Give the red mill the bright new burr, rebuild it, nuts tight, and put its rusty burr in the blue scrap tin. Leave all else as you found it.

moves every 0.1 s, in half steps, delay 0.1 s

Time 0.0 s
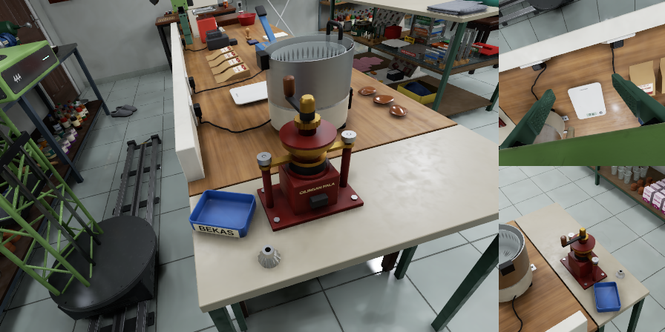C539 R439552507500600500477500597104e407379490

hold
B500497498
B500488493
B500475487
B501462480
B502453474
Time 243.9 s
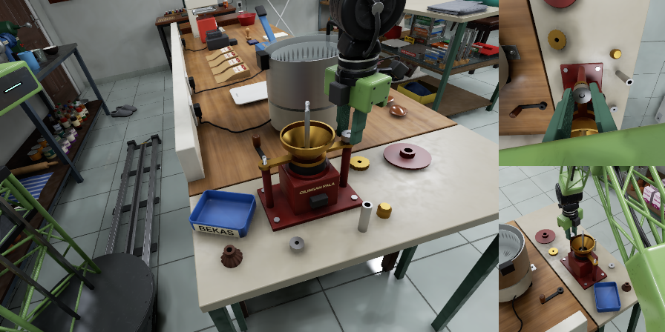C539 R541583364500600499530499405027e472427366

hold
hold
R500500500500500500510
R500500500500500500508
hold
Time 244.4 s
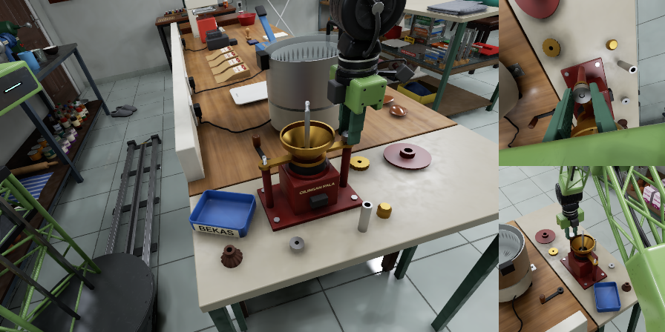C539 R541583364500600499518499402031e472427366

hold
hold
R500500500500474500500
R500500500500440500500
R500500500501422501500
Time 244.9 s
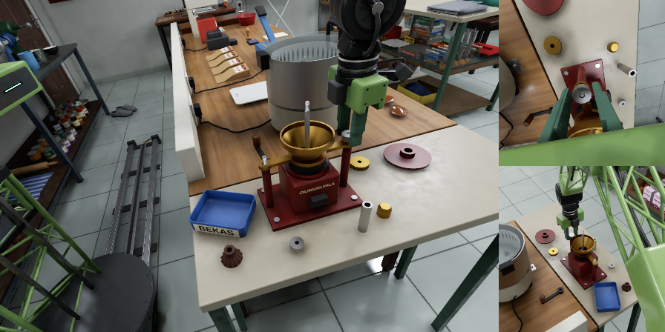C539 R541583364500600499538499408036e472427366

R500500500501418501500
R500500500500416500500
R500500500500416500500
R500500500500416500500
R500500500500416500500
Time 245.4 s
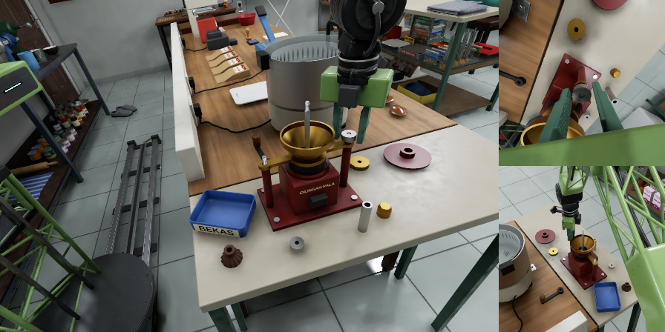C539 R541583364500600500592500461036e472427366

R500500500500416500500
R500500500500416500500
R500500500500416500500
R500500500500416500500
R500500500500416500500
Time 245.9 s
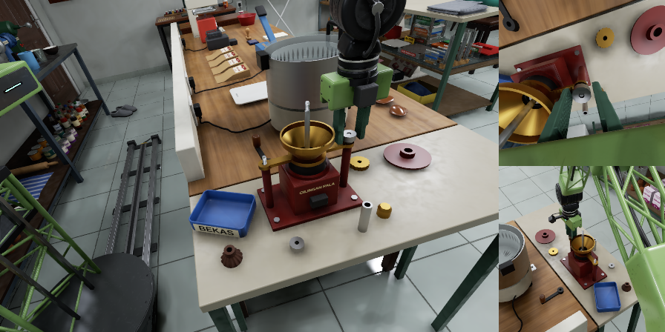C539 R541583364500600500593500537036e472427366

R500500500500416500500
R500500500500416500500
R500500500500416500500
R500500500500416500500
R500500500500416500500
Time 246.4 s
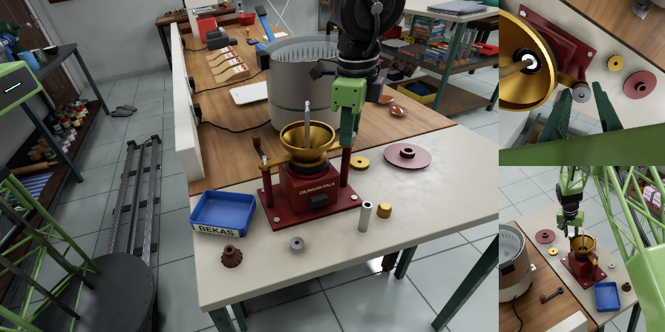C539 R541583364501600500540500592036e472427366

R500500500500416500500
R500500500500416500500
R500500500500416500500
R499500499500416500500
R500500500499416501500
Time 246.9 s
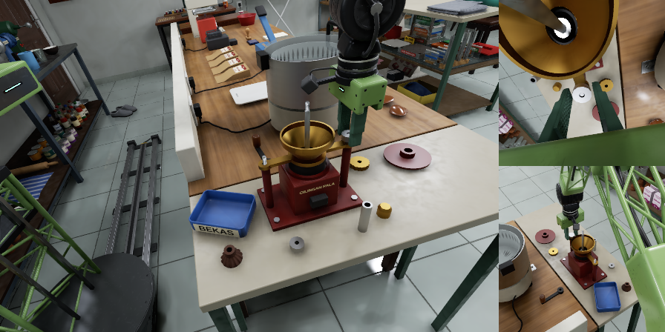C539 R541583363501600500464500593036e472427366

R500500500499416501500
R499500501500416500500
R500500500500416500500
R500500500500416500500
R500500500500416500500
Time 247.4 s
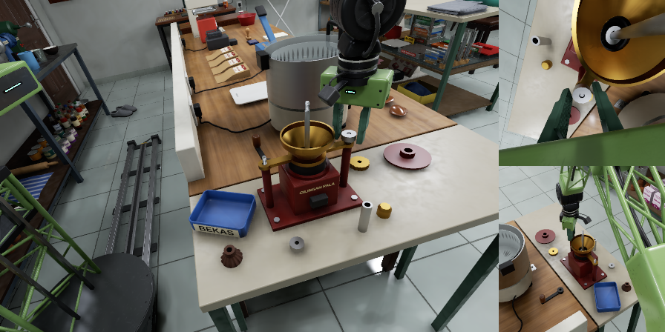C539 R541583364500600500409500541036e472427366

R500500500500416500500
R500500500500416500500
R500500500500416500500
R500500500500416500500
R500500500500416500500
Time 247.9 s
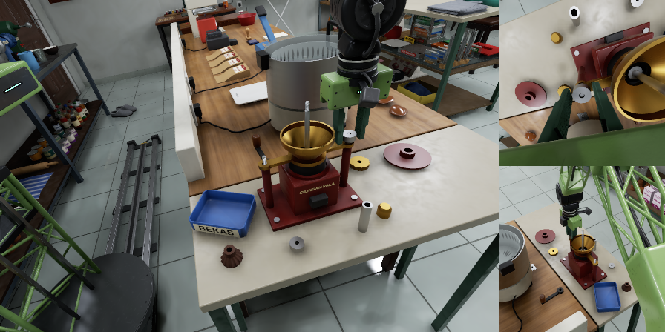C539 R541583363500600500406500465036e472427366

R500500500500416500500
R500500500500416500500
R500500500500416500500
R500500500500416500500
R500500500500426500485
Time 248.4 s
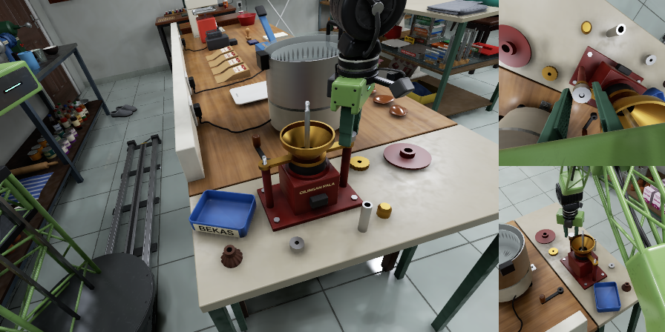C539 R541583364500600500458500409036e472427366

R500500500500458500500
R500500500500486500500
hold
hold
R500500500500500500492
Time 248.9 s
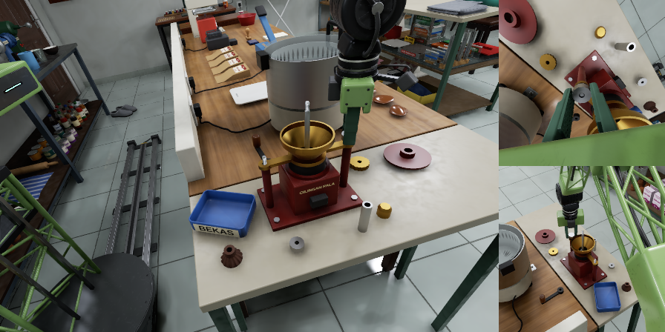C539 R541583364500600500476500403028e472427366

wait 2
R500500500500536500500
R500500500500570500500
R500500500500584500500
R500500500500584500500
R500500500500584500500
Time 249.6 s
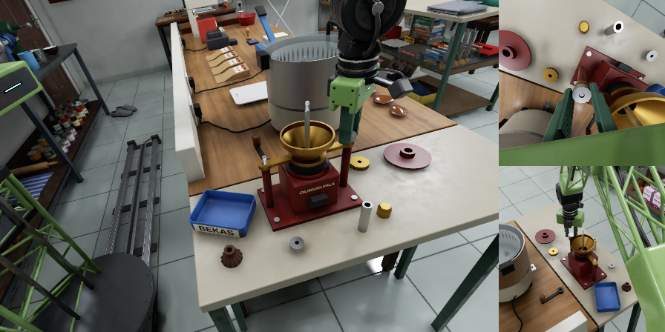C539 R541583364500600500428500431028e472427366

R500500500500584500500
R500500500500584500500
R500500500500584500500
R500500500500584500500
R500500500500584500500
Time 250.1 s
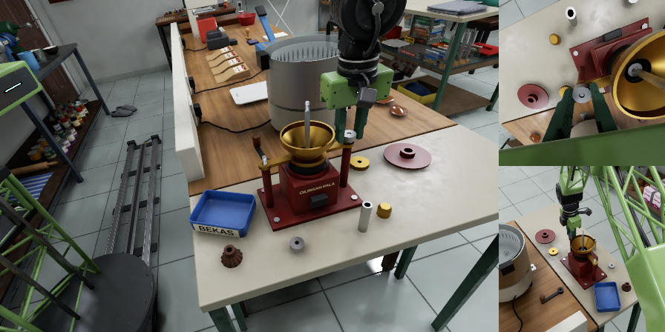C539 R541583364500600500400500501028e472427366

R500500500500584500500
R500500500500584500500
R500500500500584500500
R500500500500584500500
R500500500500584500500
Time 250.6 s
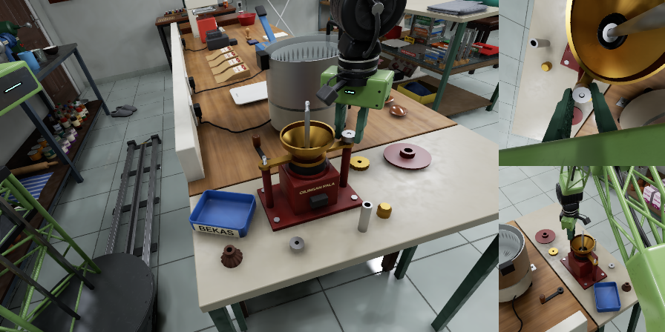C539 R541583364500600500430500571028e472427366

R500500500500584500500
R500500500500584500500
R500500500500584500500
R500500500500584500500
R500500500500584500500
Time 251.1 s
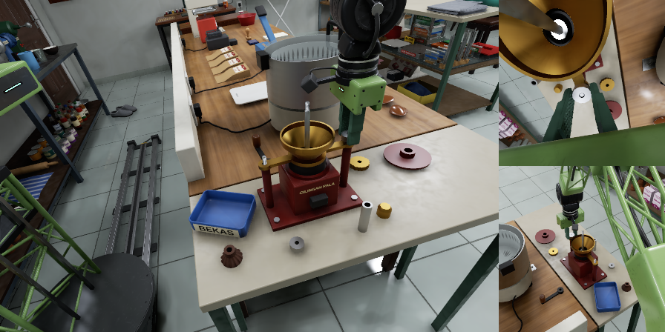C539 R541583364500600500500500600028e472427366

R500500500500584500500
R500500500500584500500
R500500500500584500500
R500500500500584500500
R500500500500586500500
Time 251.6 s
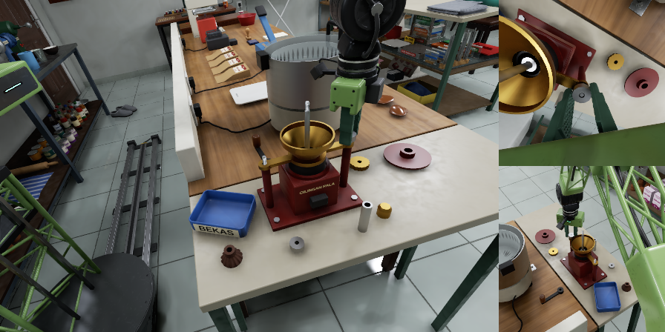C539 R541583364500600500570500571028e472427366

R500500500500586500500
R500500500500584500500
R500500500500584500500
R500500500500584500500
R500500500500584500500
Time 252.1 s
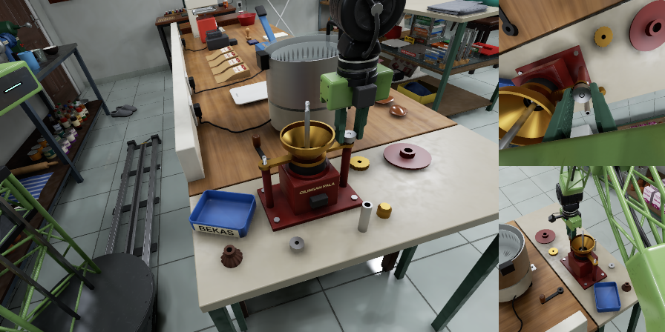C539 R541583364500600500600500501028e472427366

R500500500500584500500
R500500500500584500500
R500500500500584500500
R500500500500584500500
R500500500500584500500
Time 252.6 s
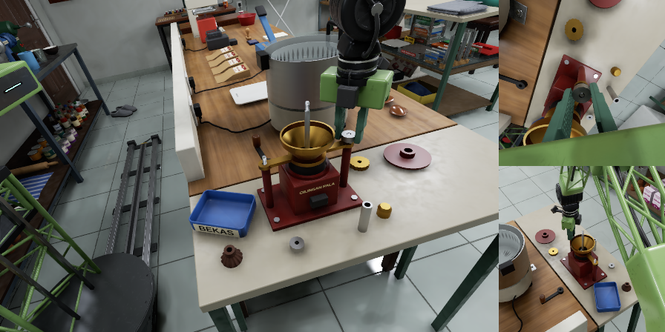C539 R541583364500600500572500430028e472427366

R500500500500584500500
R500500500500584500500
R500500500500566500500
R500500500500532500500
R500500500500508500500
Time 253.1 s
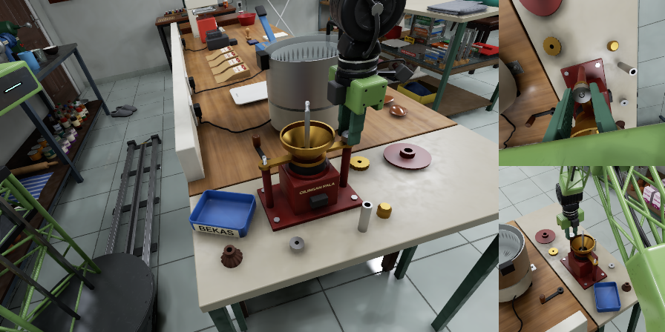C539 R541583364500600500519500402028e472427366

hold
hold
R500500500500500500510
R500500500500500500508
hold
hold
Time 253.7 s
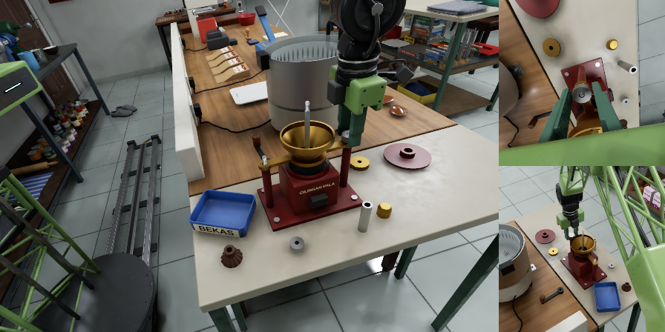C539 R541583364500600500519500402036e472427366

R500500500500482500500
R500500500500448500500
R500500500500426500500
R500500500500418500500
R500500500500418500500
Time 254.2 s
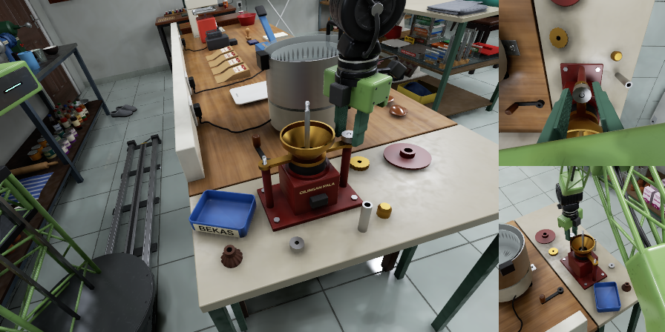C539 R541583364500600500562500421036e472427366

R500502500500416500500
R500502500500416500500
R500500500500418500500
R500500500500418500500
R500500500500418500500
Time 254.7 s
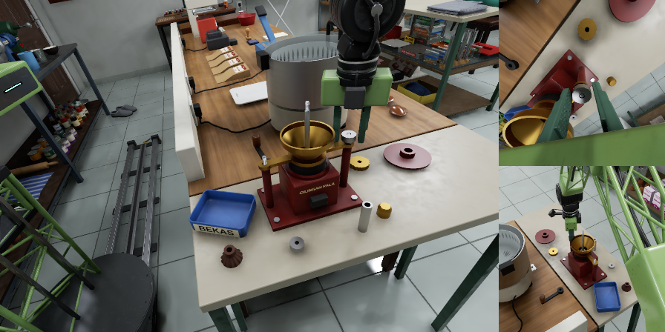C539 R541583364500600500599500486036e472427366

R500500500500416500500
R500500500500416500500
R500500500500418500500
R500500500500424500480
R500500500500452500500
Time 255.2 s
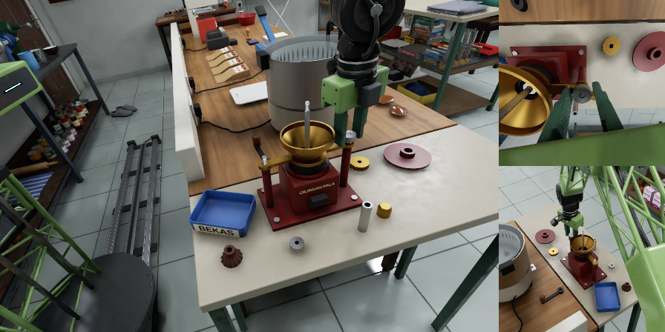C539 R541583364500600500582500558036e472427366

R500500500500482500500
hold
hold
hold
hold
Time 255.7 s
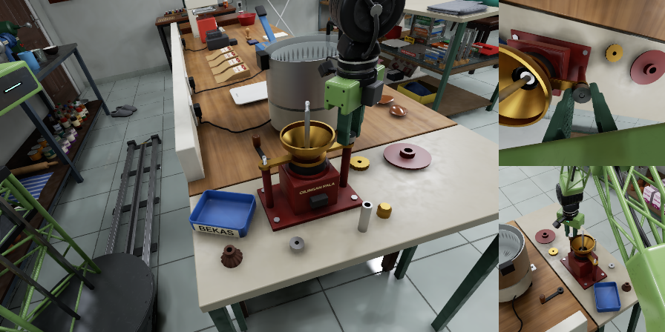C539 R541583364501600500577500564027e472427366

hold
R500500500500534500500
R500500500500568500500
R500500500500580500500
R500500500500580500500
R500500500500582500500
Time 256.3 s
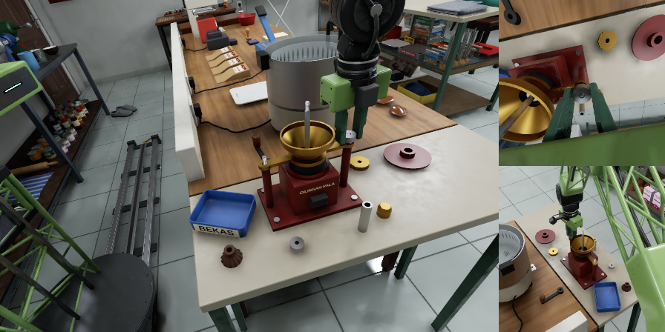C539 R541583364500600500599500516027e472427366

R500500500500582500500
R500500500500582500500
R500500500500582500500
R500500500500576500500
R500500500500564500500
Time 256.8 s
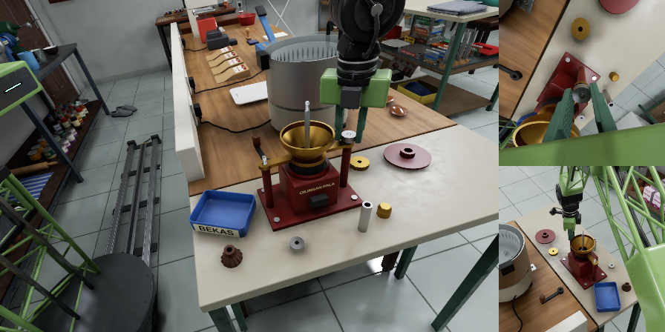C539 R541583364500600500583500444027e472427366

R500500500500556500500
R500500500500554500500
R500500500500554500500
R500500500500554500500
R500500500500552500500
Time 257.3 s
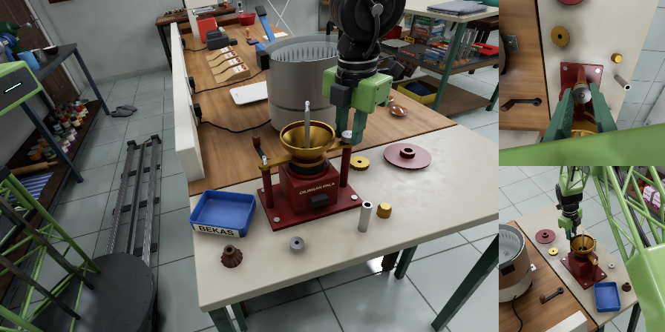C539 R541583364500600499545500411027e472427366

R500500500500552500500
R500500500500540500500
hold
R500500500500504500500
hold
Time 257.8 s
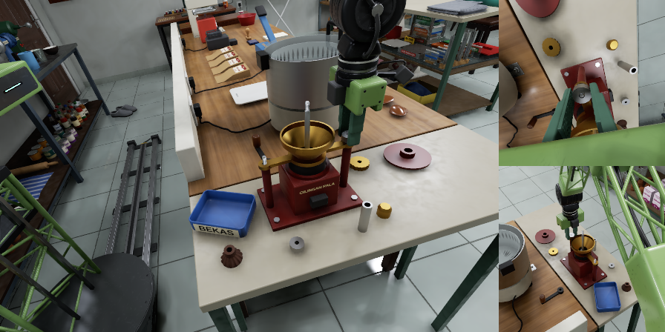C539 R541583364500600500519500402027e472427366

R500500500500500500510
R500500500500500500508
hold
hold
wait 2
R500470500500498500500
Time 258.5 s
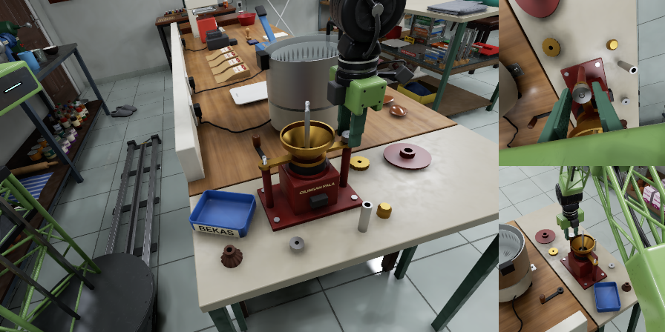C539 R541583364500600500519500402036e472427366

R499436499500492500500
R493408493501474499500
R488400486501456501500
R482408475500440500500
R471424467500430500500
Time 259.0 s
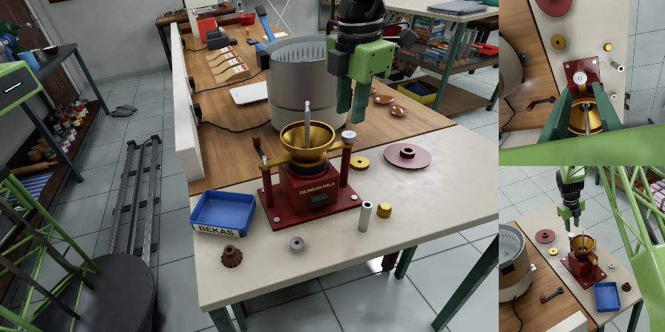C539 R539564361500600500542500409036e463411364

R460446454500426500500
R454464443499426501500
R449490438499426501500
R449512438501424501500
R452532441501424501500
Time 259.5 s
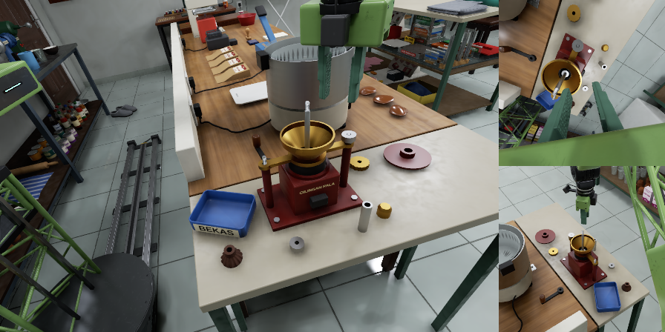C539 R527554348500600500590500456036e455401355

R456542445500426500500
R458554452500426500500
R462562456499424501500
R468570461499424501500
R471572467500426500500
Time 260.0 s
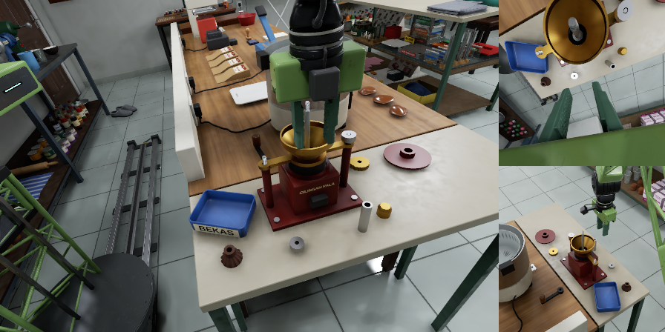C539 R516568334500600500597500524036e457407345

R476574470500426500500
R479578475500426500500
R484582482500426500500
R485584483500426500500
R488590486500428500500
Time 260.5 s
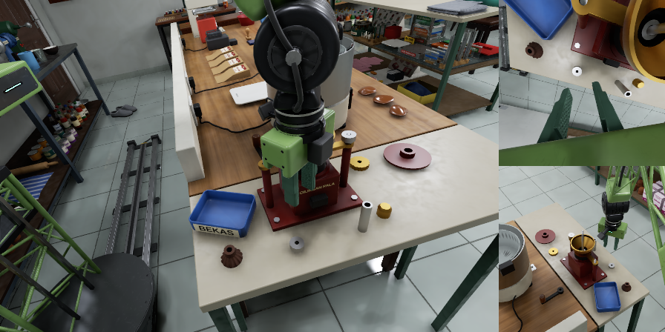C539 R510589328500600500560500580036e465421337

R493594490499436499500
R497584494499458499500
R497564497500480500500
R499534499
R500512500
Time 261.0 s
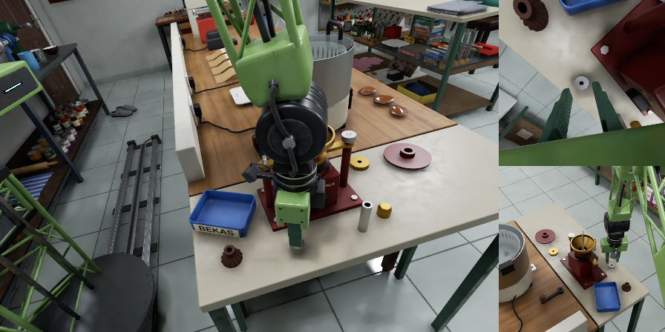C539 R509609326500600500523500597036e473437334

hold
hold
R500514500
R497530500
R497538500
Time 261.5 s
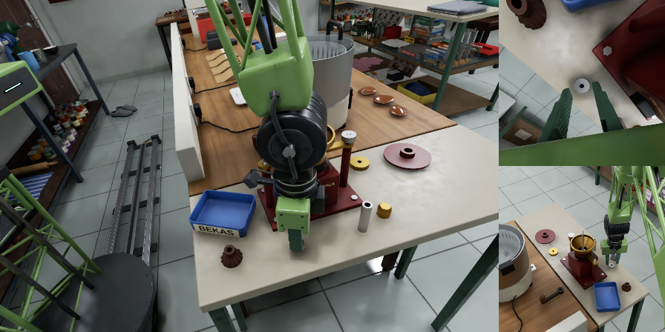C539 R509612326500600500523500597036e474440334

R500532500
R500518500
hold
hold
R500498500500500500485
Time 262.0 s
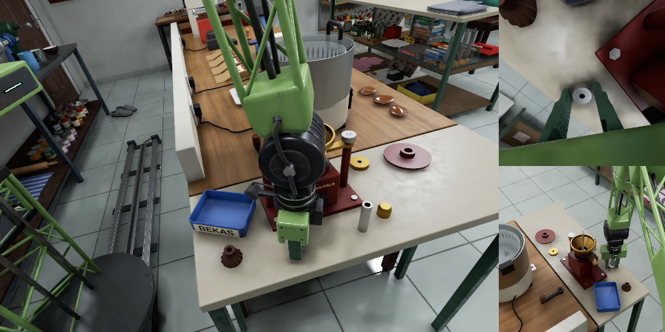C539 R508617326500600500524500597036e475444334

hold
hold
hold
hold
R500500500500500500492
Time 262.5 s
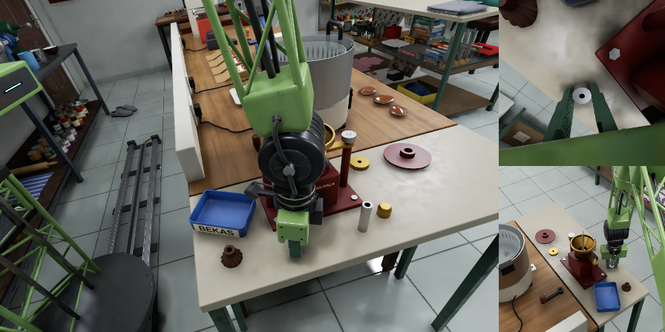C539 R508617326500600500524500597028e475444334

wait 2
R500476500500494500500
R500452500500484500500
R499436501500462500500
R497440503500442500500
R499444504500432500500
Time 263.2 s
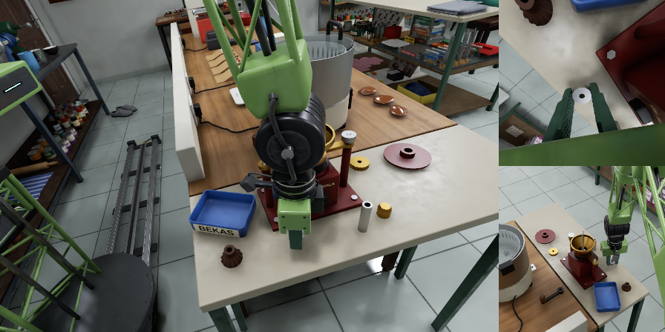C539 R508607326500600500504500600028e471433335

R499448504500428500500
R497452506500426500500
R497452506500428500500
R496452507500428500500
R496452510500428500500
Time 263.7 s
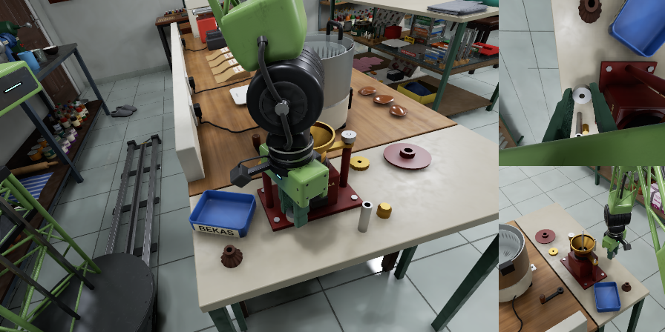C539 R508594327500600500441500581028e466422337

R496452513500428500500
R496454513500428500500
R493454513499428501500
R492456514499428501500
R492456520500428500500
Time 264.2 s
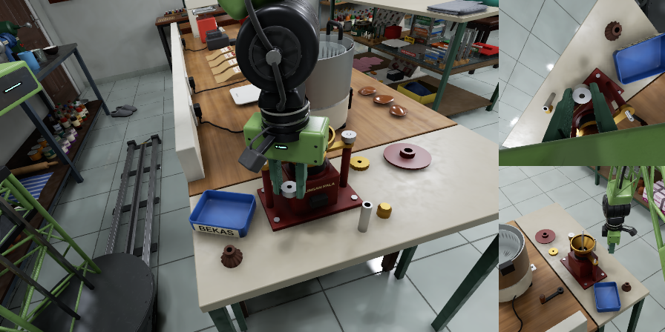C539 R506581331500600500404500527028e460411341

R489460523501426501500
R489462526501426501500
R488464530500428500500
R486470536500428500500
R483476539500428500500
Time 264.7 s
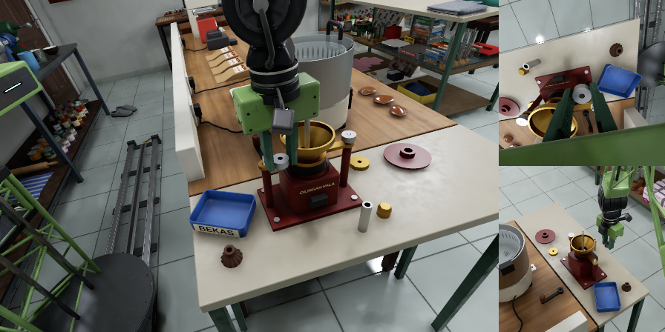C539 R504571338500600500408500460028e455402347

R483486542500428500500
R481494543500428500500
R483510544500430500500
R481526543501434501500
R485540533501454501500
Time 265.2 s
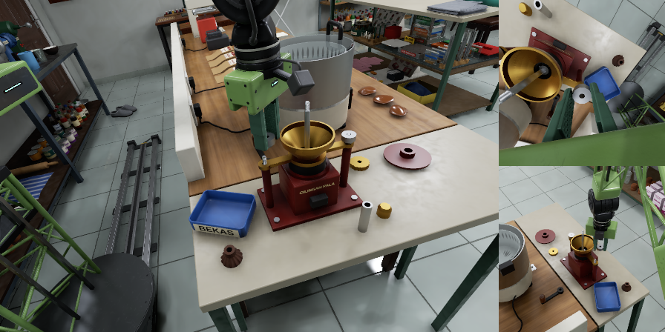C539 R499570349500600500452500412028e455401355

R492542517500476500500
R496528507500490500500
hold
R500500500
hold
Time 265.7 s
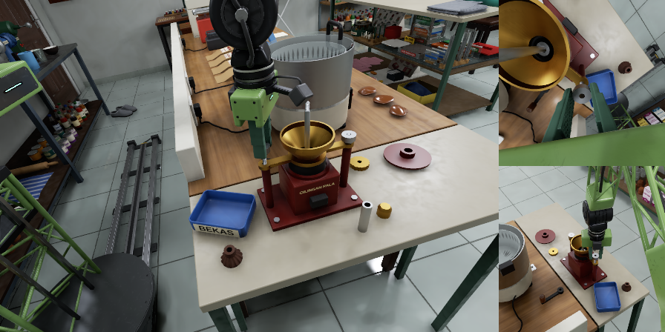C539 R497577353500600500468500405028e458405357

hold
hold
R500500500
R500504500
R500508500
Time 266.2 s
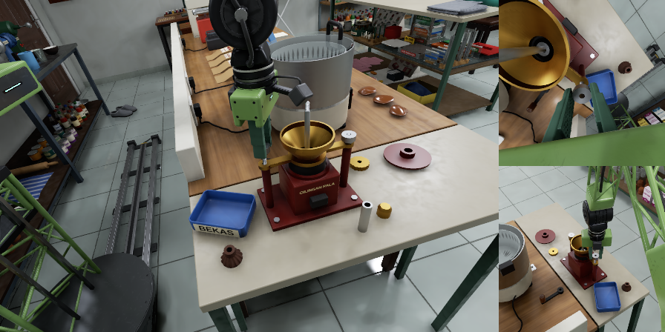C539 R497577353500600500468500405028e458406357

R500510500
R500510500
R500508500
R500508500
R500510500
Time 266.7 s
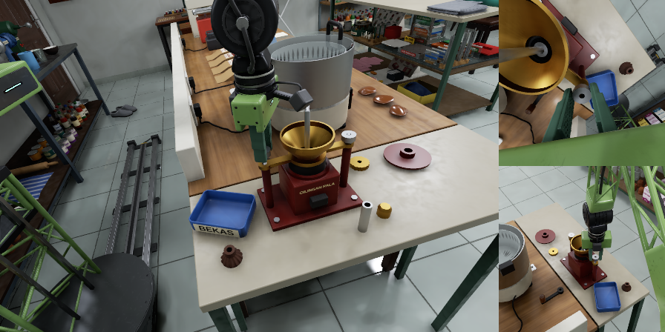C539 R497580353500600500468500405028e460407357

R500510500
R500510500
R500506500
hold
R500500500
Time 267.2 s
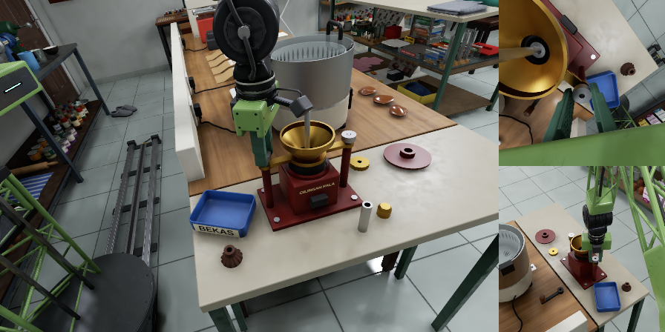C539 R497582353499600500468500405028e461409357

hold
hold
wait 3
R500500500500504500500
R500500500500534500500
R500500500500566500500
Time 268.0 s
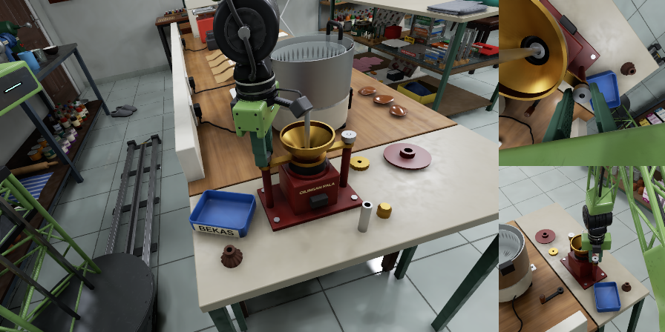C539 R497582353500600500459500409028e461409357

R500500500500580500500
R500500500500582500500
R500500500500582500500
R500500500500584500500
R500500500500584500500
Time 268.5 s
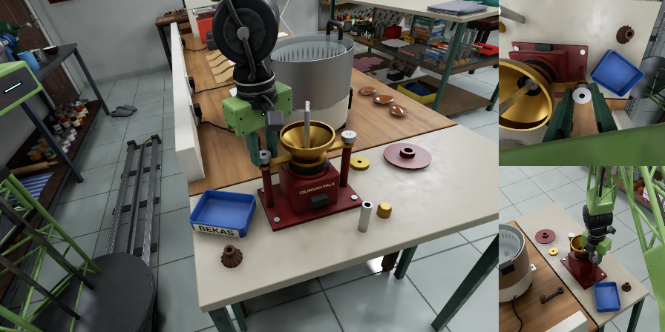C539 R497582353500600500407500462028e461409356

R500500500500584500500
R500500500500582500500
R500500500500582500500
R500500500500584500500
R500500500500584500500
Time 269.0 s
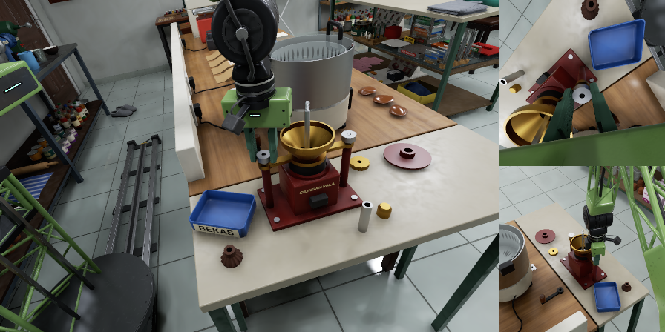C539 R497582353500600500407500538028e461409356

R500500500500584500500
R500500500500584500500
R500500500500582500500
R500500500500582500500
R500500500500584500500
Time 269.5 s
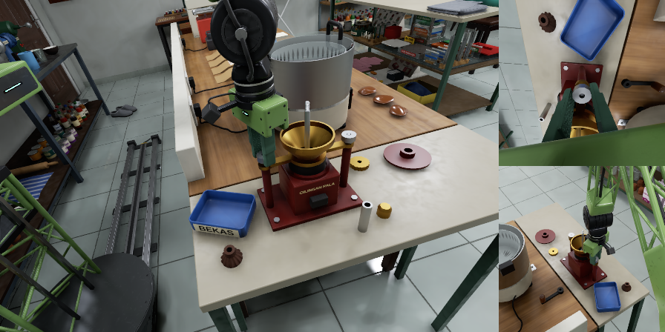C539 R497582353500600500460500591028e461409356

R500500500500584500500
R500500500500584500500
R500500500500584500500
R500500500500582500500
R500500500500582500500
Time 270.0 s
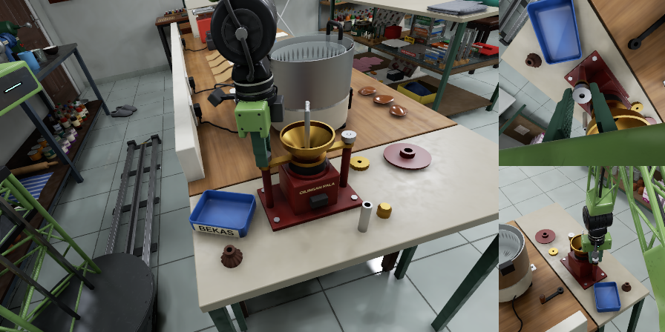C539 R497582353500600500535500594028e461409357

R500500500500584500500
R500500500500584500500
R500500500500584500500
R500500500500584500500
R500500500500584500500
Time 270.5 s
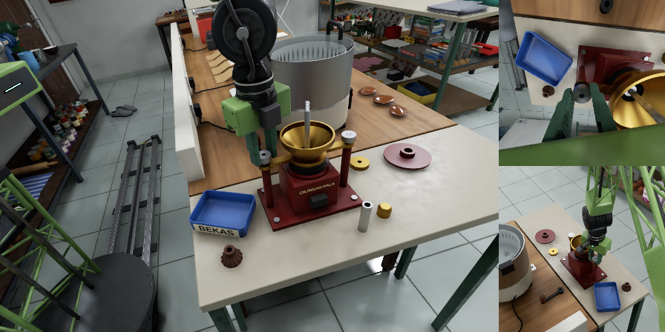C539 R497582353500600500591500542028e461409357

R500500500500582500500
R500500500500582500500
R500500500500584500500
R500500500500584500500
R500500500500584500500
